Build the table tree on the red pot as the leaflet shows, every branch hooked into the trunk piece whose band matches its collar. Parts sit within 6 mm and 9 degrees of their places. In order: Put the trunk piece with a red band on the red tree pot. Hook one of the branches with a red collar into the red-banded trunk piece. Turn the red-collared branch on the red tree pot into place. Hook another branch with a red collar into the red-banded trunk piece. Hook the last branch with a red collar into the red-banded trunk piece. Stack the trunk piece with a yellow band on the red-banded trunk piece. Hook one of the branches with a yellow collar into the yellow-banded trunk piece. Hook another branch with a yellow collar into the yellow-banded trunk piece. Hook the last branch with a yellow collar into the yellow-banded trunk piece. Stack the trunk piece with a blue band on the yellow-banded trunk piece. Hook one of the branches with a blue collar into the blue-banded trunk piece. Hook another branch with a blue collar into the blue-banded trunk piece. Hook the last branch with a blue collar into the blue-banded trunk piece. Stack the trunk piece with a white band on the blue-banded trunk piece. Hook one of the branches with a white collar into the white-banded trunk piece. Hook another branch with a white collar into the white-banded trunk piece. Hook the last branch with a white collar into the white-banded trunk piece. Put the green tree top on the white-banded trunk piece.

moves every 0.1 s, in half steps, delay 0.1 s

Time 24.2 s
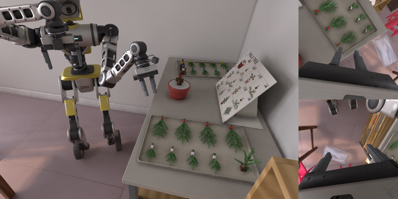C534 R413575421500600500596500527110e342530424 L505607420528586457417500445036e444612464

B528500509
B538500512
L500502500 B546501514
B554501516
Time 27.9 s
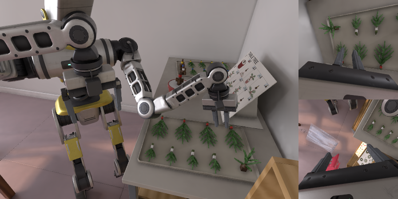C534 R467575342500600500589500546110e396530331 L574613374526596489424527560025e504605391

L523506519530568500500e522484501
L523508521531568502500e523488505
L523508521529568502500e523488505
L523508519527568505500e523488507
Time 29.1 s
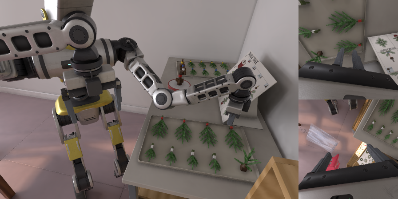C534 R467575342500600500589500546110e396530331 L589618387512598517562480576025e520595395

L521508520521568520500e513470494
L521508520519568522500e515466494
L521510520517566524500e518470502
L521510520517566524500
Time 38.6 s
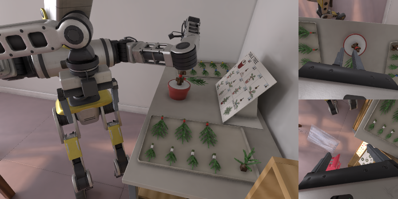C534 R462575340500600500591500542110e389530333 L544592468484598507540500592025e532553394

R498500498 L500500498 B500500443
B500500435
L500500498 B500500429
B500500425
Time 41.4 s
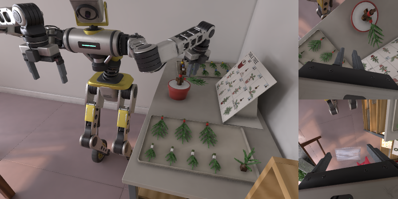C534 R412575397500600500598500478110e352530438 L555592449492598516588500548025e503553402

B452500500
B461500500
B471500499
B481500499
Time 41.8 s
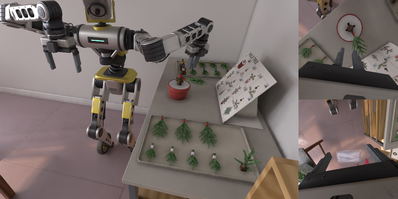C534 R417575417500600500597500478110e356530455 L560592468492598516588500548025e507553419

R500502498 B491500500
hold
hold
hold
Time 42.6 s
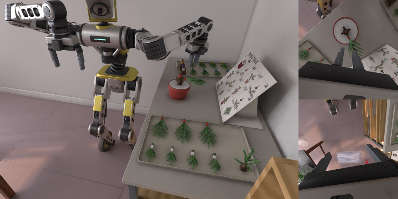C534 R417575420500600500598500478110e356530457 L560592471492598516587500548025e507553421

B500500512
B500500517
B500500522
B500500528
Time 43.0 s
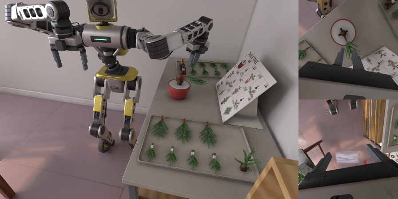C534 R421575419500600500598500482110e358530454 L562592476491598516586500552025e510553423

L500500502 B500500533
R502500500 B500500538
B500500542
B500500547
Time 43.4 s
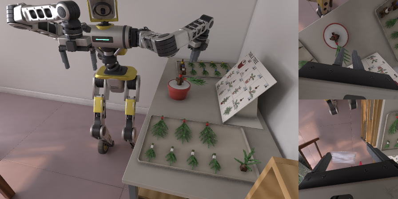C534 R434575417500600500600500494110e367530444 L566592491489598514579500562025e522553433

B500500551
B500500556
B500500560
L500500502 B500500564
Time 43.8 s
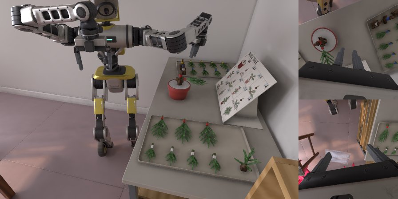C534 R450575417500600500599500510110e381530433 L569592513487598512567500574025e535553448

B500500567
B500500570
B500500573
B500500576
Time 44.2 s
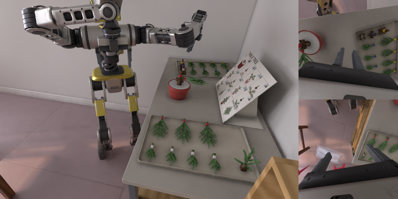C534 R471575422500600500595500531110e400530423 L567592540485598509550500586025e548553470

B500500579
B500500581
R502500502 B500500582
B500500583
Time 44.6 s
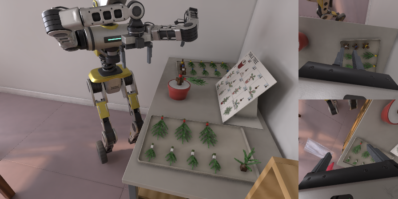C534 R494575432500600500585500553110e424530416 L558592570483598505528500596025e556553497

R500500500 B500500585
B500500586
B500500587
B500500587
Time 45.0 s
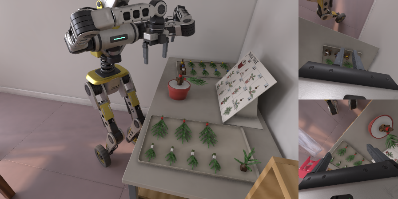C534 R514575449500600500568500573110e451530415 L541592599482598501502500600025e558553528

B500500586
B500500586
B500500585
B500500584
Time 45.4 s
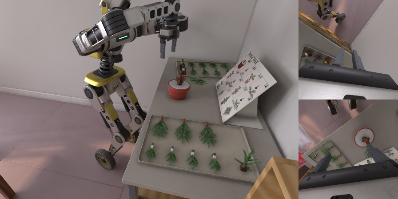C534 R529575471500600500547500588110e477530422 L516592622483598496476500597025e551553558

B500500582
B500500581
B500500579
B500500576
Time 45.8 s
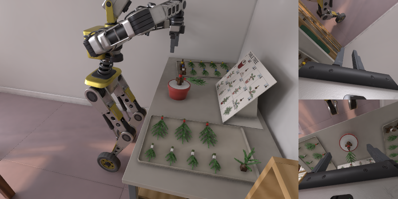C534 R538575494500600500524500597110e499530434 L489592637484598492453500588025e538553584

B500500573
L500500500 B500500570
B500500567
B500500564
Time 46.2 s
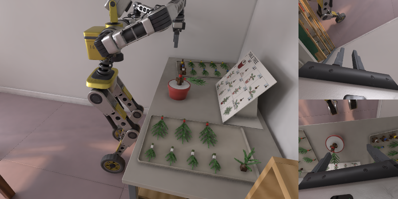C534 R541575515500600500503500600110e516530448 L462592645486598489436500577025e522553603

B500500560
B500500555
B500500551
R500500498 B500500547
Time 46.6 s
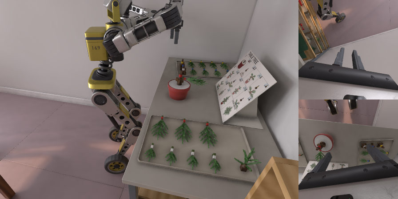C534 R540575532500600500486500599110e527530462 L440592647488598486424500564025e506553616

L502500500 B500500543
B500500538
B500500533
B500500527
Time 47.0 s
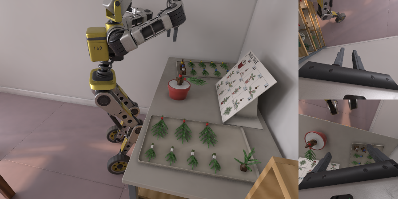C534 R537575544500600500474500597110e533530473 L425592646490598485416500555025e494553623

B500500522
B500500517
R502500498 L502500500 B500500512
B500500507
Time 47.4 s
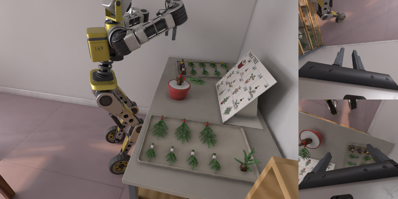C534 R536575549500600500469500595110e535530478 L418592645491598485414500550025e488553625

hold
hold
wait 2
R496500501502502502500
R490502503505506507500
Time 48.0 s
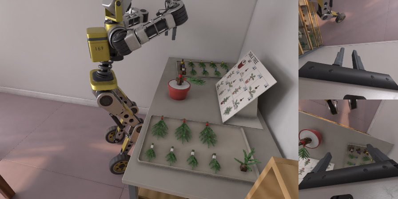C534 R536575549500600500469500595110e535530478 L418592645491598485413500550025e488553626

R485504506508510513500
R479504509510516519500
R473502511511520525500e506510487
R466498514514526530500e508512483
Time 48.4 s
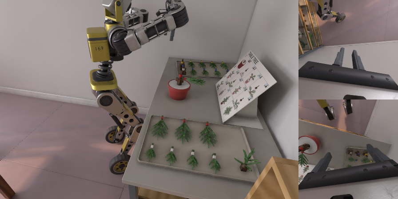C534 R532576551489599507478491597110e537533475 L418592645491598485413500550025e488553626

R462492517515532536500e509518477
R458486517516536544500e511524474
R456478520515542553500e512528470
R456468522513546559500e512530466
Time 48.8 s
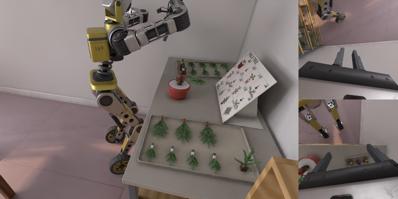C534 R524574555465591524508477597110e539537470 L418592645491598485413500550025e488553626

R458456521510550565500e511532462
R466442520505552574500e509534461
R478430517503554584500e509540457
R494420515498556593500e506542453
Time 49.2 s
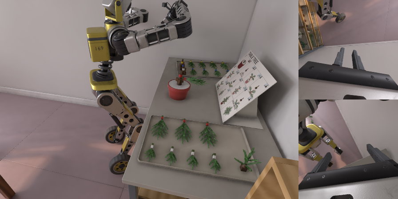C534 R516565559442567545548484586110e540542464 L418592645491598485413500550025e488553626

R511410511492556600500
R531406504488552608500
R554406495485548617500
R579412488484544625500
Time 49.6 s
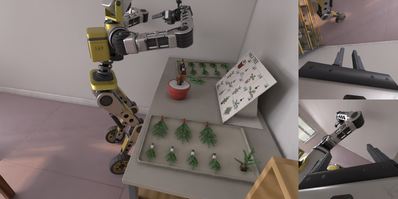C534 R518546561433521571573535558110e541551453 L418592645491598485413500550025e488553626

R600424477482538631500
R619442467483532639500
R632464457486526643500
R641490448488522647500
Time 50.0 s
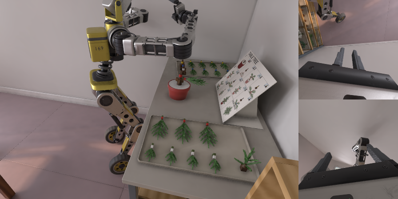C534 R542529555467471590508594533110e537562438 L418592645491598485413500550025e488553626

R642514440493518650500
R637544432499514651500
R626570426505512653500
R609594420509512652500
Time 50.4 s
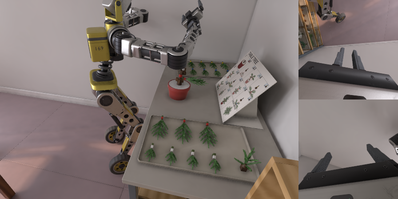C534 R572534541519466592421550535110e529568425 L418592645491598485413500550025e488553626

R586612415513514650500
R565628409515518647500e453516449
R546642401517524647500e449502448
R527648392518532643500e445494448
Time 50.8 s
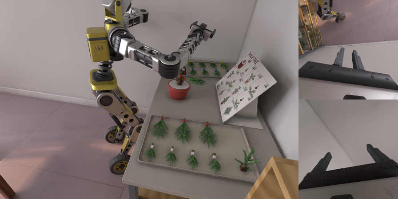C534 R589560522553499585427449545110e519571414 L418592645491598485413500550025e488553626

R507650378516540639500e441494451
R489644362511546632500e438490453
R475630348505550618500
R466606341501554605500
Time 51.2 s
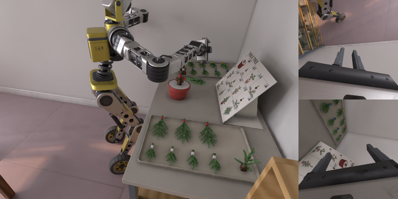C534 R589592494554548569520413544110e505568404 L418592645491598485413500550025e488553626

R457582338497554591500
R451558339494550577500
R439558340489544572500e447462482
R437534355490540562500e454458488
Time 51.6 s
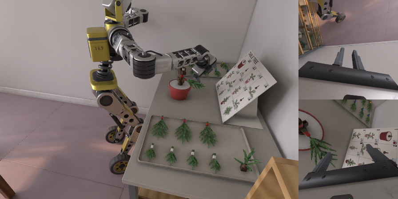C534 R579606459537578551581446523109e493560398 L418592645491598484413500550025e488553626

R444504372492538549500e459454491
R446486390493534543500e467456496
R448478406495530537500e472456500
R452474423496524531500e478464501
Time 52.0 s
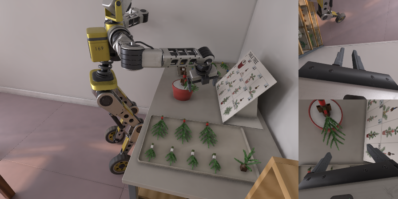C534 R566607433517590539598481500110e485550397 L418592645491598485413500550025e488553626

R458472441497520527500e482470502
R464472454497518523500e486472504
R471474463498514518500e486478504
R479480474500510512500e492482503
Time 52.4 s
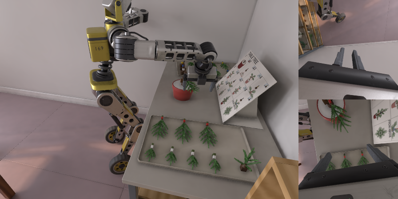C534 R557601421506593536599500485110e481544398 L418592645491598485413500550025e488553626

R486486484499506508500
R491492491499504504500
hold
hold
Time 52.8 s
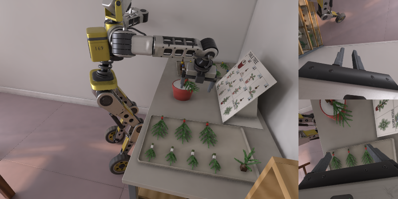C534 R554598418502593536598505480110e480542398 L418592645491598485413500550025e488553626

hold
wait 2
R502500502
hold
hold
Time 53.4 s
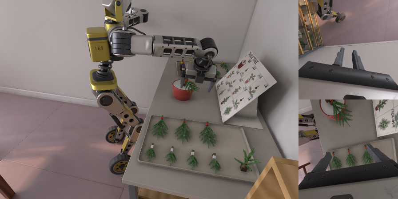C534 R554598418503593536598505480110e480542398 L418592645491598485413500550025e488553626

R502504498
R509516493
R522532485500500500460
R541556473500500500460
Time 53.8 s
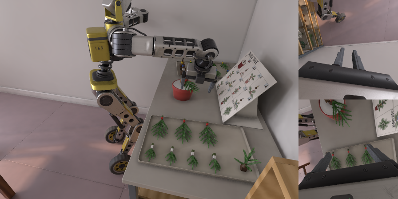C534 R555600417503593536598505480110e483545398 L418592645491598485413500550025e488553626

R556578463500500500460
R565592456500500500460
R567594455500500500462
R556588463
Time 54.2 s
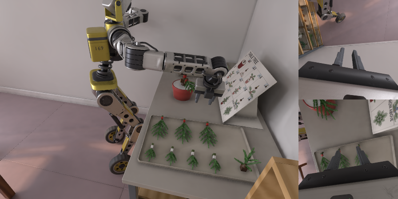C534 R567617409502593536598505481025e497563400 L418592645491598485413500550025e488553626

R543576474
R525556487498500500500
R510538499
R502518502
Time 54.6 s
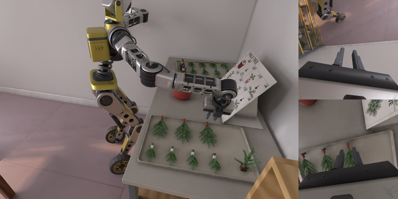C534 R575632404501593536598506481025e505575405 L418592645491598485413500550025e488553626

hold
hold
R500500500
hold
R498508502
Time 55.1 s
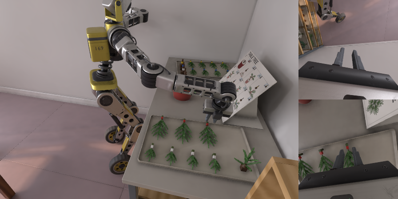C534 R575633405502593536598506481025e505575405 L418592645491598485413500550025e488553626

R497520508
R496532513500498498500
R498538514
R498534514
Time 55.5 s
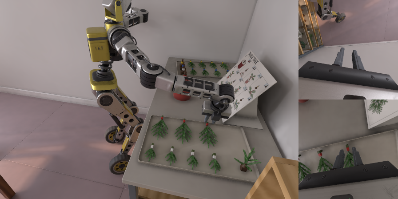C534 R574638406502593536598505481025e504576404 L418592645491598485413500550025e488553626

R499526510500498500500
R501514504
R500506502
hold
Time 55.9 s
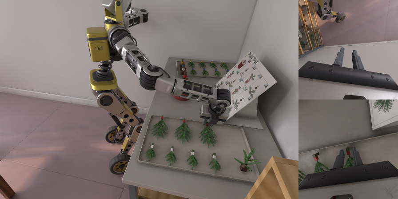C534 R574643408502593536598505482025e504577405 L418592645491598485413500550025e488553626

hold
R500500500500500500475
hold
hold
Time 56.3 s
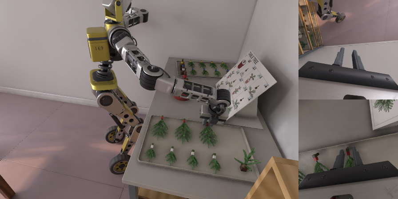C534 R574643408502593536598505482008e504577405 L418592645491598485413500550025e488553626

hold
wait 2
R500482500
R500460502500494498500
R497438508497476490500
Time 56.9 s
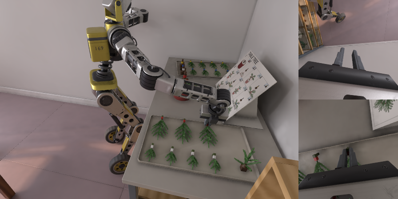C534 R574640408502593536598505483008e503576404 L418592645491598485413500550025e488553626

R496428515494458483500
R494434519493444479500
R495450523493436477500
R495462527493432475500
